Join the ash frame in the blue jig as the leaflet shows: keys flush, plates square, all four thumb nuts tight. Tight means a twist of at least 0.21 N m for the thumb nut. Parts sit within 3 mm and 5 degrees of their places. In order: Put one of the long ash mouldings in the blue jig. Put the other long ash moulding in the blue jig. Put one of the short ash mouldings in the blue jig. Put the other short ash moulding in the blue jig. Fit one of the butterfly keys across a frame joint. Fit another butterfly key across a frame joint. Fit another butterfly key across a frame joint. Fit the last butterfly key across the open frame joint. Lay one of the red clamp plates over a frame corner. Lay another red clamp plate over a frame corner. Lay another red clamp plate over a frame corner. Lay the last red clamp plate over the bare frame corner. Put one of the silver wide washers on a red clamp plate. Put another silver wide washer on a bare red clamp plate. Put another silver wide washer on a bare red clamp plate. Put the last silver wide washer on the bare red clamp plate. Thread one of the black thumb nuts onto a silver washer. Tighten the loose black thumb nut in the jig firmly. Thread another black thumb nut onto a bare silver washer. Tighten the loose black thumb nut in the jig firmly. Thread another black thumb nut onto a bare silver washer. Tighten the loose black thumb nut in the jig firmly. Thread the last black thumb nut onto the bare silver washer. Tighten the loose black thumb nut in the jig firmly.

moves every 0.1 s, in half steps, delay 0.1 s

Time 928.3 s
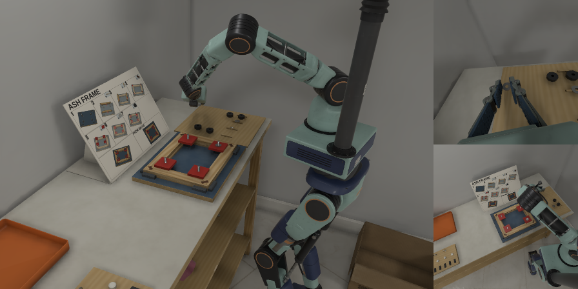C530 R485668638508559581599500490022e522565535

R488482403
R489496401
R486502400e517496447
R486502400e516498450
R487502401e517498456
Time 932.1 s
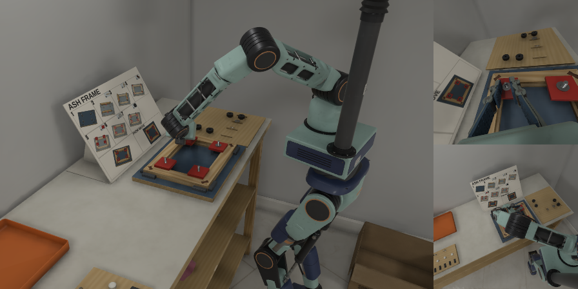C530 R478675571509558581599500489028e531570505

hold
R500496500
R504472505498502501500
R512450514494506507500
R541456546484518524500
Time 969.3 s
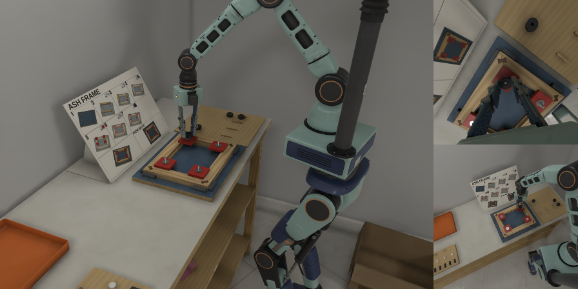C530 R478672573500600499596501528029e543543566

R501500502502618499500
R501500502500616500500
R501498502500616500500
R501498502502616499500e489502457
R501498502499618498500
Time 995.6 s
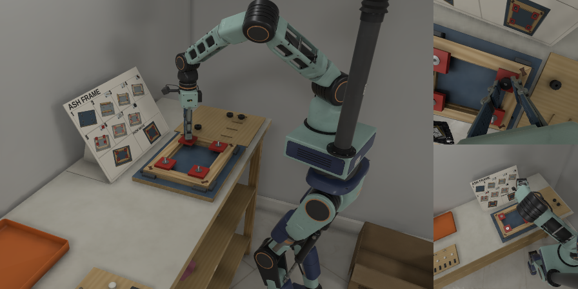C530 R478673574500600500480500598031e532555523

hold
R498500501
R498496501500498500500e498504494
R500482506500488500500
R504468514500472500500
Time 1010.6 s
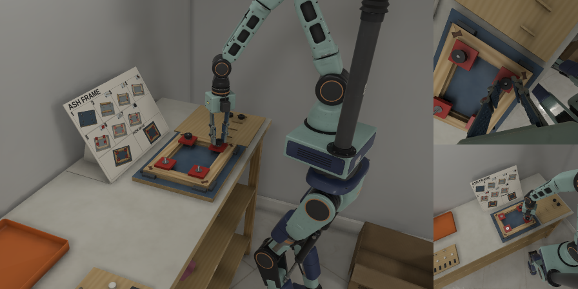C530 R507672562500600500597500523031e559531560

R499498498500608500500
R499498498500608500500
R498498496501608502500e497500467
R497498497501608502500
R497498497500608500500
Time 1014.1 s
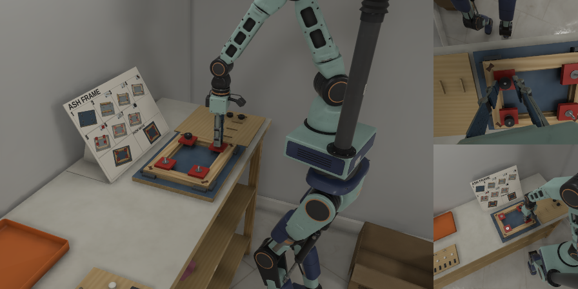C530 R507672562500600500502500400038e557531546

R500500500500384500500
R501500502500384500500
R501500502500384500500
R500500500500384500500
R500500500500384500500
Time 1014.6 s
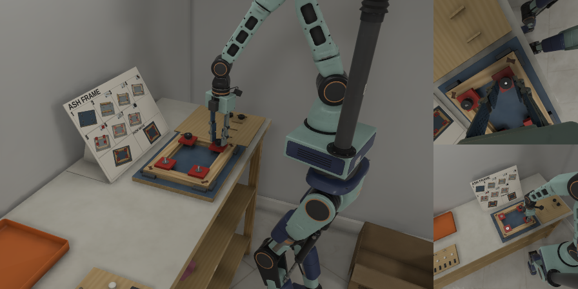C530 R507672562500600499591500458038e558530555

R500500500502382499500
R500500500502384499500e502502521
R500502500499384498500
R500502500499384498500
R501500502500392500500
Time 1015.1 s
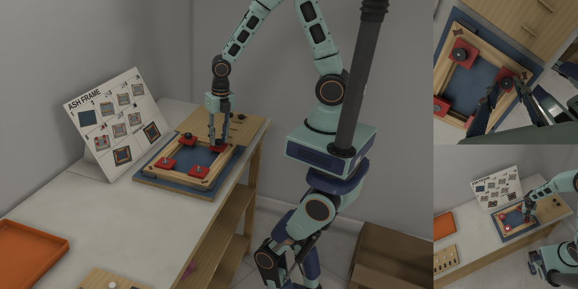C530 R507672562501600500577500564038e559531563

R502500499500434500500
R500500500500480500500
hold
hold
R502500499498546501487
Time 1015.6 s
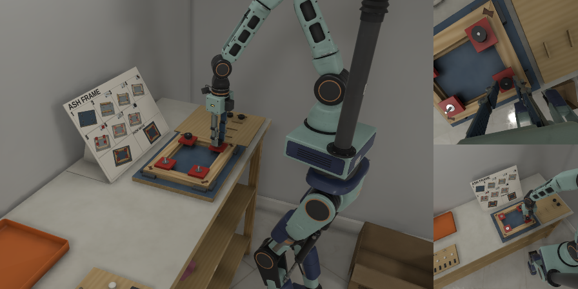C530 R507672562500600500555500584038e559531565

R500500500498592501500
R499500498500608500500
R500500500500608500500e494496464
R497498499500606500500
R497498499502606499500
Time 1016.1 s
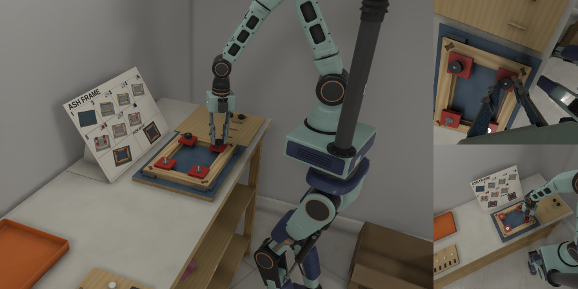C530 R508672562500600499600500503030e558531558

R497498499502610499500
R497498499500608500500
R497498499501608502500
R497498499501608502500
R497498499498610501500
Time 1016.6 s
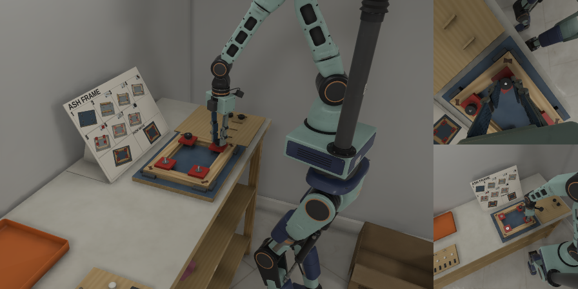C530 R508673562500600500554500416030e557531551

R497498499498608501500
R497498497500608500500e494502466
R497498497500608500500
R497498497500608500500
R497498497501608502500
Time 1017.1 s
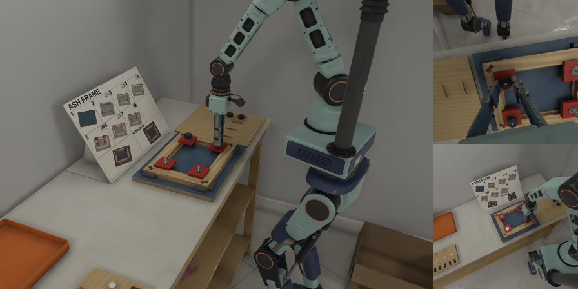C530 R508673562501600499454500411030e556531543

R497498497501608502500
R497498497500608500500
R497498497498606501500
R497498497498608501500e495510461
R496498495500610500500
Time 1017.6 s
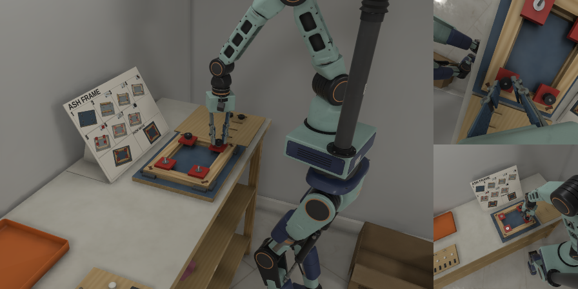C530 R508673562500600499400500493030e554533534

R496498495500608500500
R497498497500606500500
R497498499500608500500
R499498498500608500500
R498498496500592500510
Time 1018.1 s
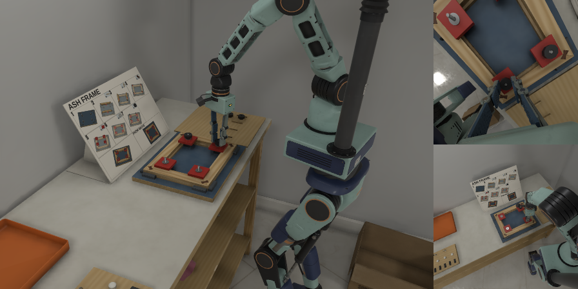C530 R507673562500600500443500582029e552537524

R498498496500514500509
R501500497500426500500
R502500504500388500500e507484538
R502500504500384500500
R502500499500384500500
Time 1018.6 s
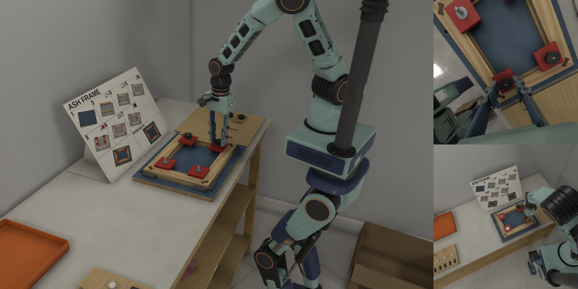C530 R507673562500600499409500542038e553535529

R500500500500382500500
R500500500501384502500
R500500500501384502500
R501500502500382500500
R501500502500386500500
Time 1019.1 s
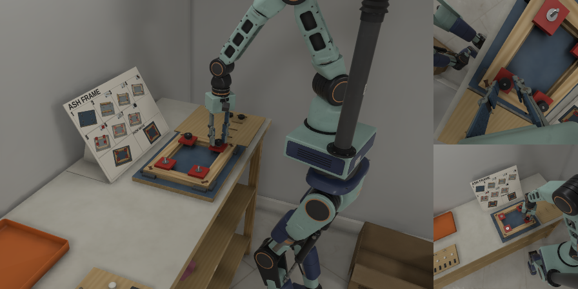C530 R507673562500600500423500436038e555532540

R500500500500384500500
R502500499502382499500e504496524
R500500500500382500500
R500500500500382500500
R499500503500384500500
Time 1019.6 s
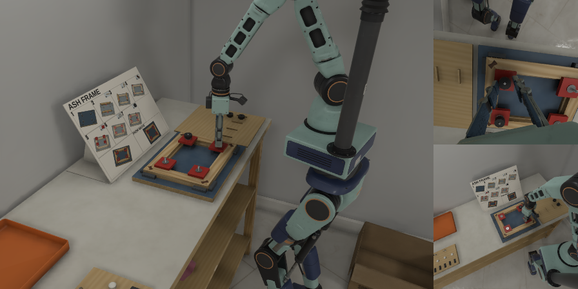C530 R507673562500600500525500403038e557531548

R500500500500386500500
R500500500500384500500
R503500501500384500500e505500522
R501500502500382500500
R500500500500384500500
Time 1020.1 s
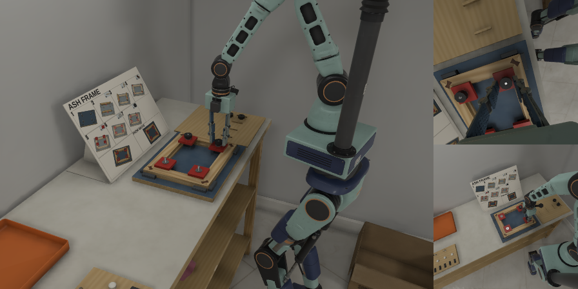C530 R507672562500600499598500480038e558531556

R500500500500384500500
R500500500500382500500
R500500500500382500500
R500500500500390500500
R500502500500434500500
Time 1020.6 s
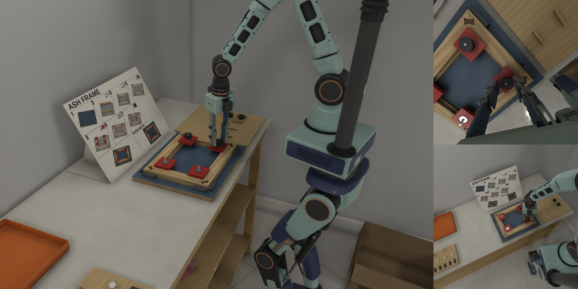C530 R507672562500600499562500578038e559531565

hold
R500500500
hold
R500500500500508500487
R500500500500546500500
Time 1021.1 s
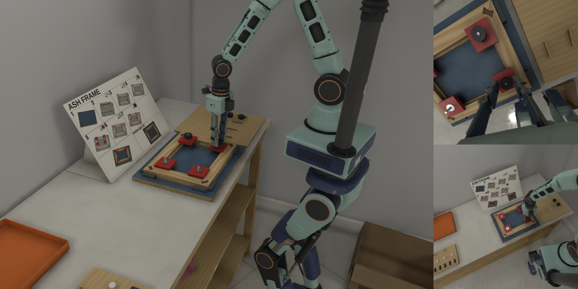C530 R507673562500600499557500582038e559532565

R500500500500586500500
R499500498500604500500
R499500498500608500500e496496465
R499500498500608500494
R499498498500610500500
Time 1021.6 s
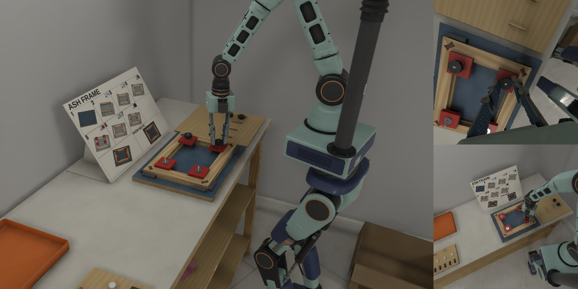C530 R508673562500600499600500502031e558531558

R498498496500606500500
R498498496500608500500
R497498497500608500500
R497498497500608500500
R497498497501606502500e495500467
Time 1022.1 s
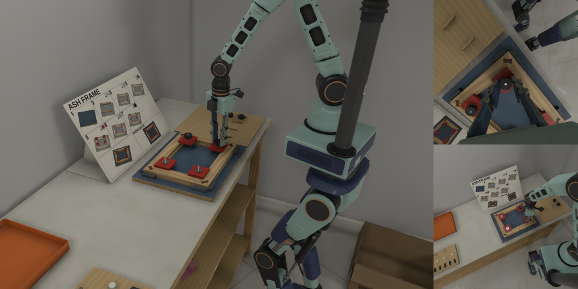C530 R508673562501600500553499415031e557531551

R497498497501608502500
R497498497501608502500
R497498497500608500500
R497498497500606500500
R497498497501608502500
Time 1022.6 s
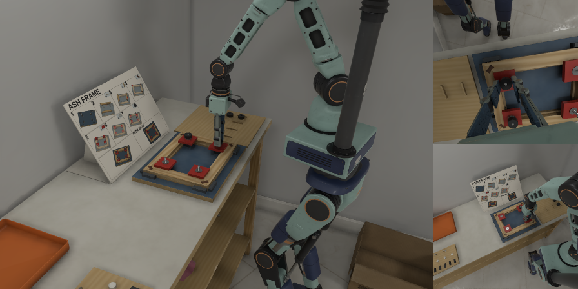C530 R508673562501600500455500411031e556532543

R497498497501608502500e496506465
R497498497500608500500
R497498497498608501500
R497498497500606500500
R497498497500608500500
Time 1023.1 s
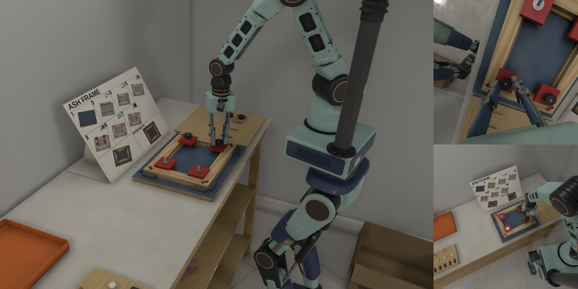C530 R508673562501600500400501493031e554534534

R497498497500604500500e494512459
R497498497500576500500
R497498497501548502500
R497498497501538502500
R497498497500536500500
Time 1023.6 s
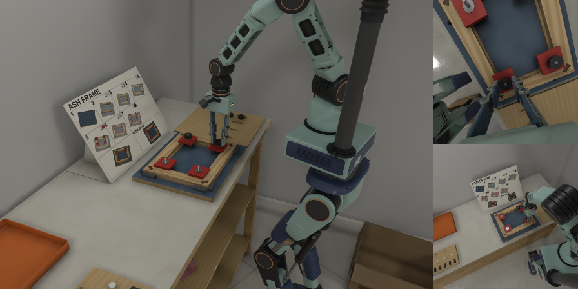C530 R508673562500600500418500557031e553536527

R497498497498534501500
R497498497498538501500
R498498496500566500500
R498498496500578500510
R498498496500508500507
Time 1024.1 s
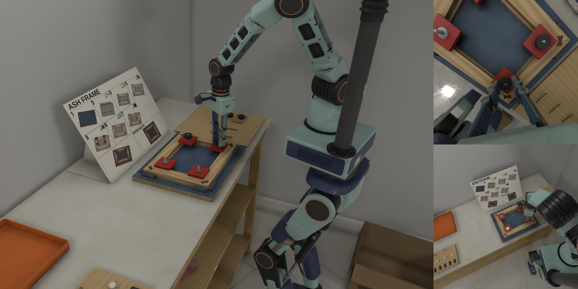C530 R508673562500600500458500591032e552538522

R498498496500426500500e506488524
R501500502500390500500
R501500502500382500500
R500500500500380500500
R500500500500384500500
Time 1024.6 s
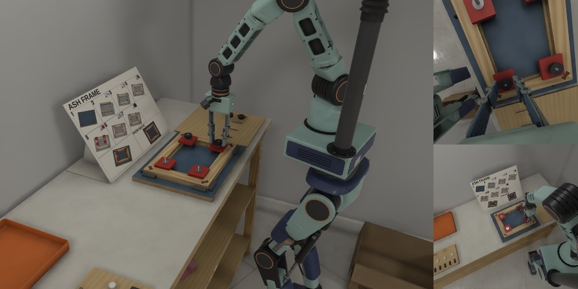C530 R507673562501600500402501520038e554534531

R500500500500382500500
R503500501500386500500e507492532
R501500502500384500500
R500500500500384500500
R500500500500382500500
